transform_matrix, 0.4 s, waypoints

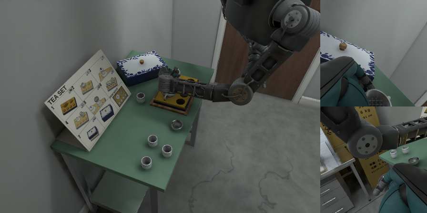R 31 164 170, -3 79 -61, 100 4 0, 39, tips 15 10 124, 15 84 126, 6 43 74, -10 40 66. L 303 -183 100, -80 -30 -52, -35 94 0, 30, tips 15 -15 124, 15 -77 126, 6 -45 63, -10 -43 56. Base. Camera 810 802 970, -27 -64 -72, -92 40 0
right matrix: -0.025 0.999 -0.029 0.031 0.607 0.038 0.794 0.164 0.795 0.003 -0.607 0.170; gripper: 0.039; thumb: 0.015 0.010 0.124; index: 0.015 0.084 0.126; middle: 0.006 0.043 0.074; ring: -0.010 0.040 0.066
left matrix: -0.486 -0.349 -0.801 0.303 -0.181 0.937 -0.299 -0.183 0.855 0.000 -0.518 0.100; gripper: 0.030; thumb: 0.015 -0.015 0.124; index: 0.015 -0.077 0.126; middle: 0.006 -0.045 0.063; ring: -0.010 -0.043 0.056
base: 0.000 0.000 0.000

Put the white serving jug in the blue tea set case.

right middle: 0.006 0.044 0.074; ring: -0.010 0.040 0.065
left matrix: -0.480 -0.350 -0.804 0.303 -0.179 0.937 -0.301 -0.183 0.859 -0.001 -0.513 0.076; gripper: 0.015; thumb: 0.017 -0.039 0.120; index: 0.017 -0.054 0.121; ring: -0.010 -0.044 0.055
